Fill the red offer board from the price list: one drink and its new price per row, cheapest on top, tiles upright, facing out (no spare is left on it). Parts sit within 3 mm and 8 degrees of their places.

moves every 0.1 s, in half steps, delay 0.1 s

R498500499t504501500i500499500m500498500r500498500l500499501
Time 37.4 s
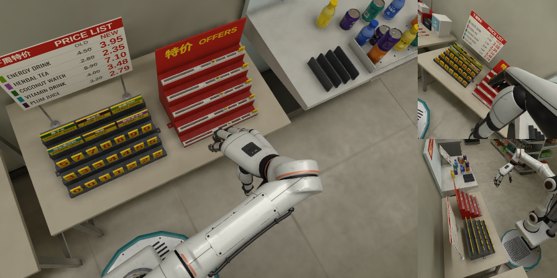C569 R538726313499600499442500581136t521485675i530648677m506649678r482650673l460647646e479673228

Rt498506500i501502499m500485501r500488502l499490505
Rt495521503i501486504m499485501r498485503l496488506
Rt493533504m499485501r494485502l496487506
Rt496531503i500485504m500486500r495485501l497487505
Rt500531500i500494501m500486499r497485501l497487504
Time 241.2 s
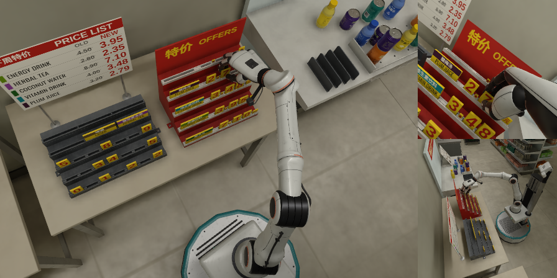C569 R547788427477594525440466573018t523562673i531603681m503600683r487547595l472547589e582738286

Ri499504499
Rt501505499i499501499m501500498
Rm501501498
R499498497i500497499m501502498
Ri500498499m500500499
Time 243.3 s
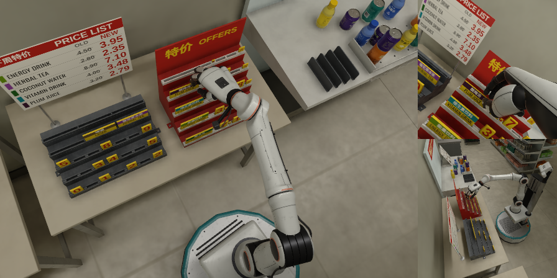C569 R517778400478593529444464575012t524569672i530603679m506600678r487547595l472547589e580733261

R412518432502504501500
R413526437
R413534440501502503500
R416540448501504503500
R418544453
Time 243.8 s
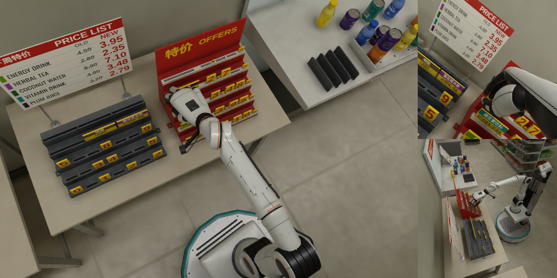C569 R494785382479593532448462576012t524569672i530603679m506600678r487547595l472547589e583732252

R423550462499502502500
R428556466
R434558471501500503500
R445558476
R459558483499500502500
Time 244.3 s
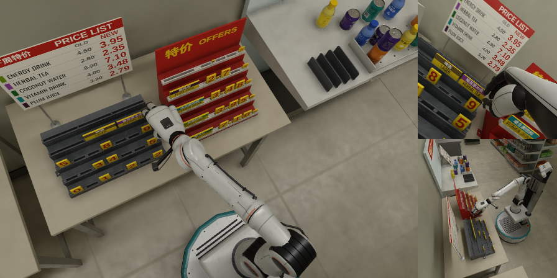C569 R474800373480592533449461577012t524569672i530603679m506600678r487547595l472547589e580732256

R484552492
R499540497
R503528499
R503514499
hold
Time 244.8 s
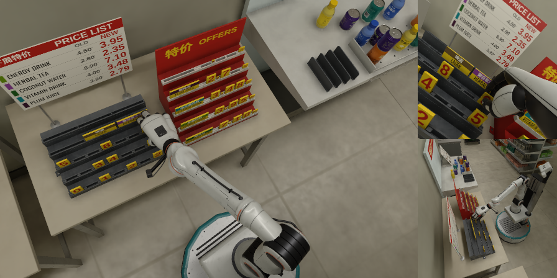C569 R470811371479592532449461577012t524569672i530603679m506600678r487547595l472547589e576733260

hold
R502498501
hold
Rt502508496i501494501m499493501
hold
Ri501494501m499493502
Rt501504498i500494500m500493501
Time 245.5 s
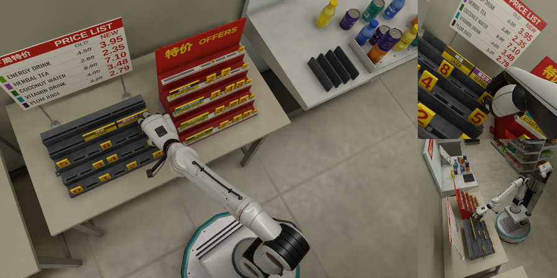C569 R470812372479592532449461577002t525575669i531599680m505596679r487547595l472547589e576733260

Rt501506497i500494500m500493501
Rt501508496i500494500m501492500
Rt501510495i500494500m501491499
Rt501512494i500493500
Rt501514493i499492500
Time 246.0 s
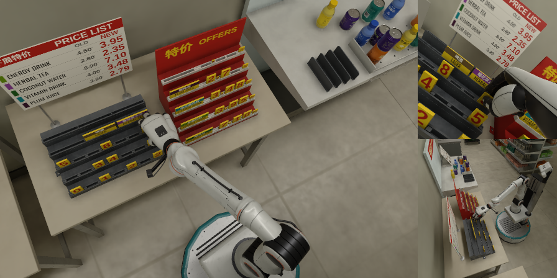C569 R470811372479592533449461577000t526575669i531596681m505592683r487547595l472547589e576733260

hold
hold
hold
R501482498
R504462497
R510448498
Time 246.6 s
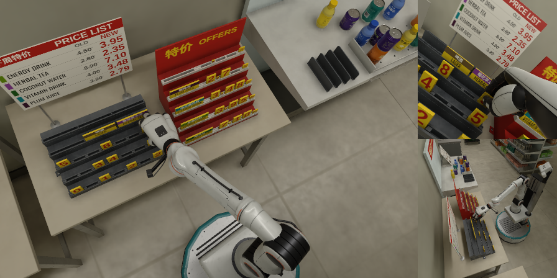C569 R470810372479592532449461577000t526576669i531596682m505592683r487547595l472547589e576733260

R519448502t500503498
R542450509t500504497
R566450515t499505497
R581456520500498500500t498508495m500495498
R588462524t498511495
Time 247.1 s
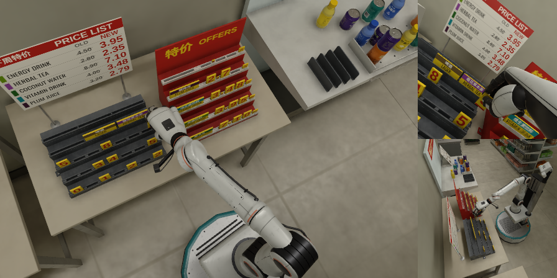C569 R479797373479592532450461577000t526573669i531595682m505589682r487547595l472547589e582732254

R587468526t498514494
R589470526499498497500
R591472532
R595472538498498499500
R599474542498496499500
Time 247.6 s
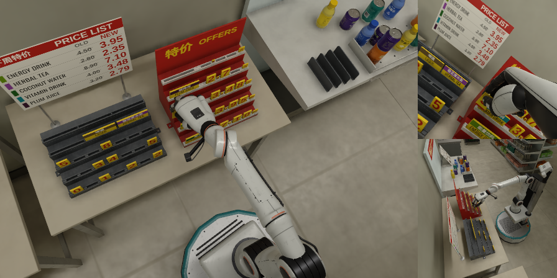C569 R503788381478592532448462576000t525575669i531596682m505591683r487547595l472547589e585733246

R601476548
R598478550501498498500
R596482554499498497500
R596482558499498497500
R591484560499498497500
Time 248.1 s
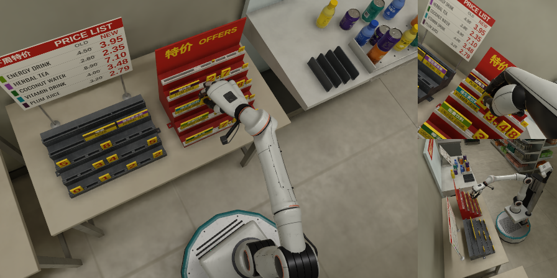C569 R529782394477593530446462575000t525575669i531596682m505591683r487547595l472547589e582733250

R587484563499498497500
R588484568
R582486574501498498500
R571488575
R557492576
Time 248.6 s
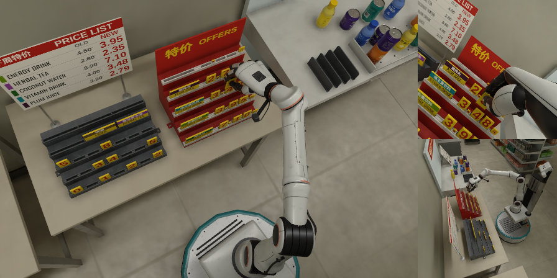C569 R553777412477593528443463574000t525575669i531596682m505591683r487547595l472547589e582733269

R535494572500500500500
R512500563
R489506552
R479510536
R486516516
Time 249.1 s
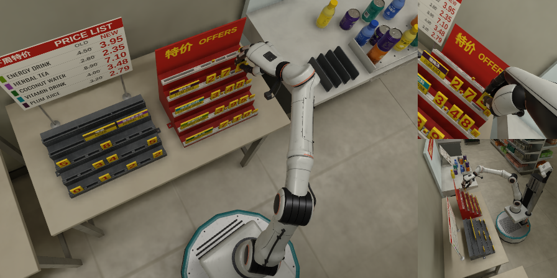C569 R560777430477594527442465574000t525575669i531596682m505591683r487547595l472547589e585739289

R496518500
R500514496
R499510497
R499506497
hold
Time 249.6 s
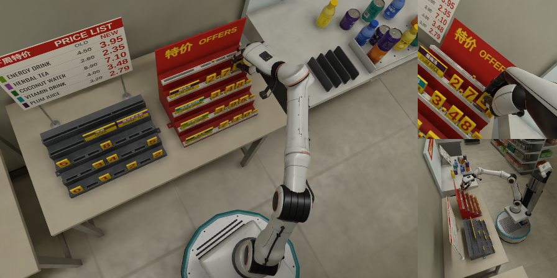C569 R559782433477593528443464573000t525575669i531596682m505591683r487547595l472547589e585740291

hold
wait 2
R498498499
R496500498499500497500
R495504497497500496500
R497508496
